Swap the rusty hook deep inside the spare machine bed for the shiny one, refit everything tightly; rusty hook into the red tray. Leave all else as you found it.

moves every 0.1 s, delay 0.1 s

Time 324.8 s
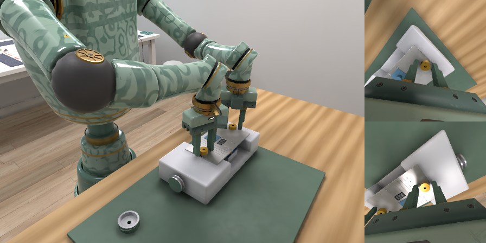C531 R519604390500600501406501466034e468534340 L542604419499600499595500469034e516557487

R499500500500553501500 L499500500499552500500
R500499501500553501500 L500499500500552500500
R500499501500552500500 L500499500500552500500
R500499500499551500500 L500500500500552500500
R500499500500552501500 L500500501500553499500
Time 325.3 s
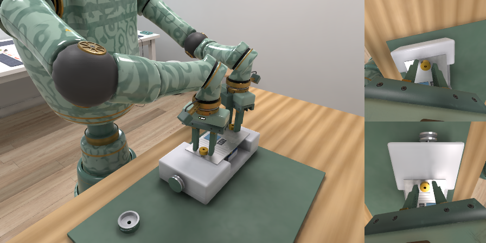C531 R519604390500600501420500560034e469531340 L542604419499600499527499404034e516557488

R499500500500552501500 L500499500499552500500
R499500500500553500500 L500499500499552500500
R500499500500553500500 L499499500500552500500
R500499500500552500500 L499499500500552500500
R499500500500552500500 L500499500500553500500e498502499
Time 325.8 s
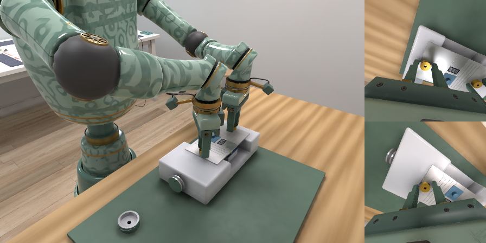C531 R519604390500600501505499600034e470528340 L542604419499600499435499424034e517556488

R499500500500553500500e504491501 L500500501500553500500
R500499501500553500500 L499500500500552500500
R500499501500548500500 L500499500499548500500
R499499501500530501500 L500499500499531500500
R499499500500511500500
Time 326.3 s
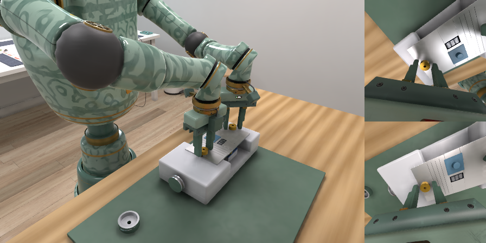C531 R519604390500600501582499557034e472524340 L542604419499600498400499506034e517557488

hold
R500500500500500500477 L499500500500500500477
hold
hold
L499500501
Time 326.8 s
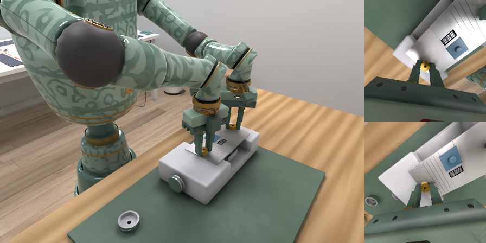C531 R519604390500600501585500553022e471524340 L542604419500600498401500511022e517557488

R499500500500496500500 L499500501500496500500
R499500500500478500500 L499500501500477500500
R499499500500458500500 L499500501500458500500
R499499500500449500500 L499500501500449500500
R500499500500448500500 L499500501500447500500
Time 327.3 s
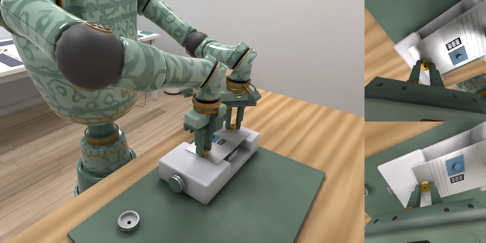C531 R519604390500600501563499577022e471525340 L542604419500600498402499478022e517557488

R500499500500447500500 L499500501500446500500
R500499500500447500500 L499500501500447500500
R500499500501447500500 L499500501500447500500
R500499500501447500500 L499500501500447501500
R500499500500447499500 L499499501500446501500e497502498
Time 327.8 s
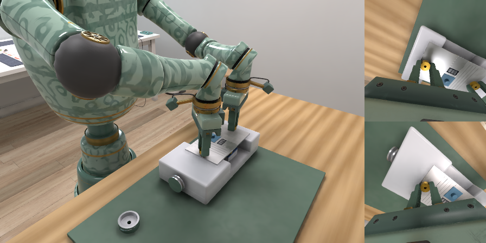C531 R519604390499600501461499592022e470529340 L542604419500600498473498404022e517557488

R500499501500447499500 L499499501500446500500
R499499501500447499500 L499499501500447500500
R499499501501447499500 L499499501500447500500
R499499501500448500500 L499499501500447500500
R499499501500448500500 L499499500500447500500
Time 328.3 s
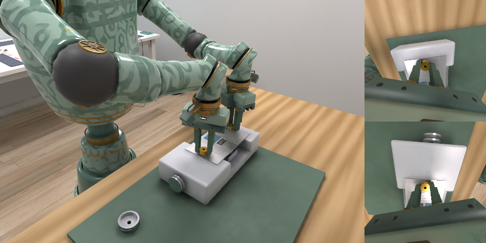C531 R519604390500600501404500527022e468532340 L543604419500600498559499419022e516557488

R499499501500447500500 L499499501500448500500
R499499501500447500500 L499499501500448500500
R499499501501447500500 L499499501500447501500
R499499501501447500500 L499499501500446501500
R499499501500448499500 L499499501500447500500
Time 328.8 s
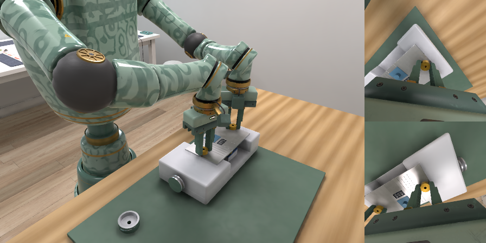C531 R519604390500600501432500427022e467535340 L542604419500600498599500516022e516557488

R499499501500447499500 L499499501500447500500e497503498
R499499501501446500500 L499499501500447500500
R499499500501447500500 L499499500500447500500
R499499500500448500500 L499499500500448500500
R499499500500451500500 L499499501500451500500
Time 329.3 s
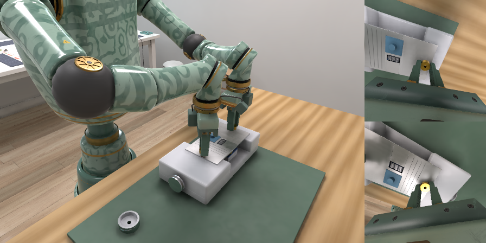C531 R519604390500600501523501403022e466538341 L543604419500600498541501591022e515558487

R499499500500469500500 L499499501500469500500
L499499501500489500500
hold
R499499500500500500500
hold
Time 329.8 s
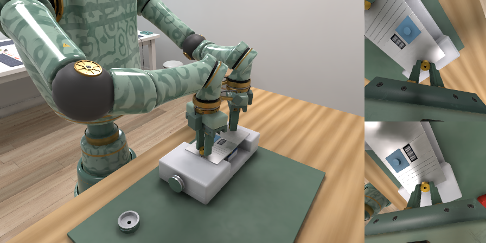C531 R519604390500600501558501418022e466539341 L543604419500600498504502600022e515559487

R499499500500500500512 L499499501500501500512
hold
hold
hold
R500500501501504500500 L500500500500503500500
R500500501500522500500 L500500500500521500500
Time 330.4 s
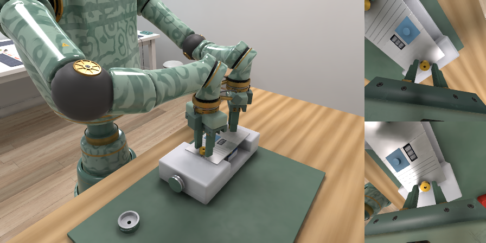C531 R519604390500600501557501418034e466539341 L542603419500600499506502600034e515559487

R499499500500541500500 L499499500500541500500
R500499500500550500500 L499499500500551500500
R500500500500552500500 L500500500500553500500
R499500501500553500500 L500500500500553500500
R499499500500552500500 L500499500500552500500
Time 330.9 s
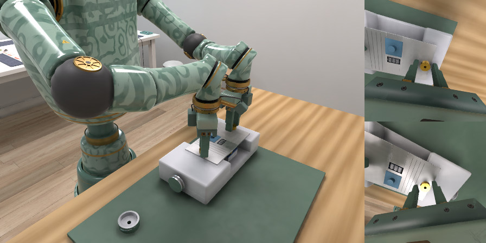C531 R519604390500600501490501400034e467537340 L542604419500600499569501572034e515558487

R500499500500552501500 L500499500500552500500e499501499
R500500500500552501500 L500500500500552500500
R500500500499552500500 L499500500500552500500
R499499500499552500500 L500499500500552500500
R499499501500552500500 L500499501500552500500
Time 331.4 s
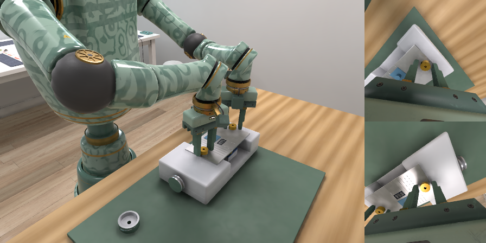C531 R519604390500600501407500462034e468534340 L542604419500600498596500473034e516557487

R500499500500551500500 L499499501500551500500
R500499500500552500500 L499500500500552500500
R499500501500553500500 L500500500500552500500
R499500500500552501500 L500499500500552500500
R500499500500552500500 L500499500499552500500
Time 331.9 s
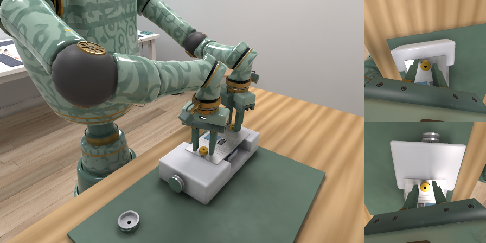C531 R518604390500600501417500556034e469531340 L542604419499600499532499405034e517556488

R500499500500552500500 L500500500499552500500
R500500500500552500500e503491500 L499500501500553500500e498502500
R500500500500552500500 L499499501500552500500
R499499500500552500500 L499499500500552500500
R499499501500552500500 L500499500500552500500
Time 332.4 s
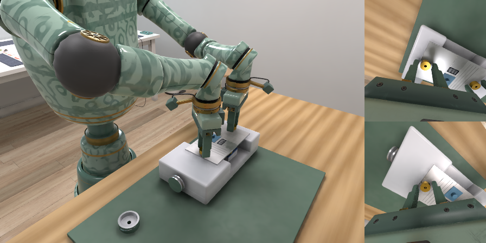C531 R519604390500600501500499600034e470527340 L542604419499600499439499421034e517557488

R499499501500552500500 L500500500499552500500
R500499501501552500500 L500500500499552500500
R500499500501549500500 L500499500500549500500
R499500500500531501500 L500499500500531500500
hold
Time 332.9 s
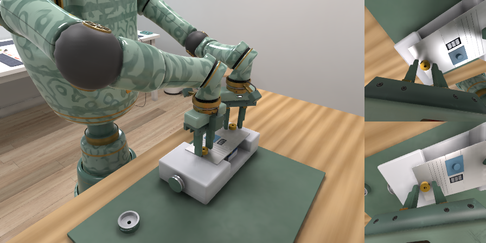C531 R519604390500600501580499560034e471525340 L542603419499600499400499501034e517556488

hold
R500499500500500499477 L499499501500500500477
hold
L499500500
hold
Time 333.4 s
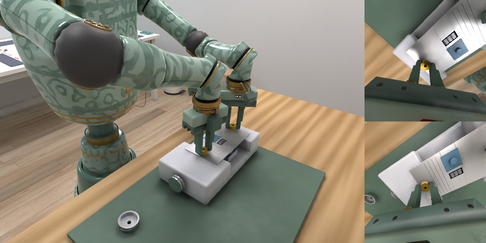C531 R519604390500600501582499557022e471525340 L542603419499600498400499505022e517556488

R500500500500496500500 L499500500500496500500
R500500500500477500500 L499500500500477500500
R500500500500458500500 L499500500500458500500
R500500500500450500500 L499500500500449500500e498503499
R500500500500447500500 L499500500500447500500
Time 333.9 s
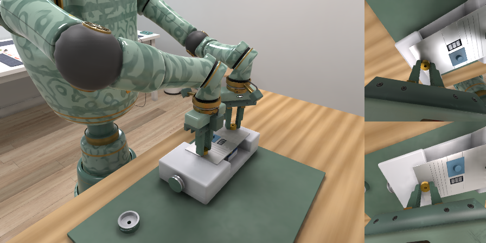C531 R519604390500600501551499586022e470526340 L542603419499600498407499463022e517556488

R500500500500447500500 L499500500500448500500
R500500500500448500500 L499500500500448500500
R500500500500448500500 L500500500500447500500
R500500500500447499500 L500500500500447500500
R500500500500447499500 L500500500500447500500
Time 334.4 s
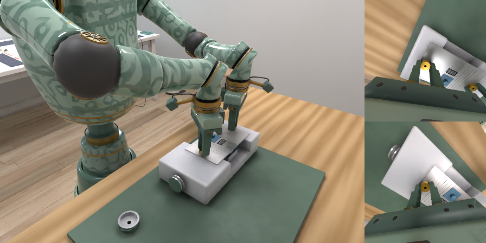C531 R519604390500600501456499590022e469530340 L542603419500600498480498402022e517557488

R500500501500448500500 L500500500500448500500
R499500501500448500500 L500500501500448500500
R499500501500447500500 L500500501500447501500e497503498
R499500501500447500500 L500500501500447501500
R499500501501447500500 L500499501501447500500
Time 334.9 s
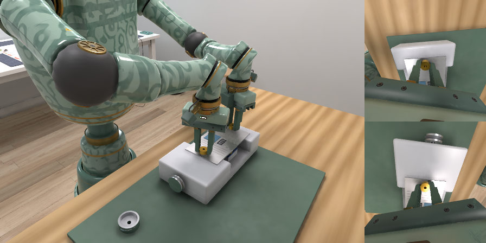C531 R519604390500600501402500522022e469532340 L542603419500600498563499423022e516557488

R499500501501447500500 L499499501501447500500
R499499501500447500500 L499499501500447500500
R499499501500447499500 L499499501500447500500
R499499501500448499500 L499499501500448500500
R499499500500447500500 L499499501500447500500
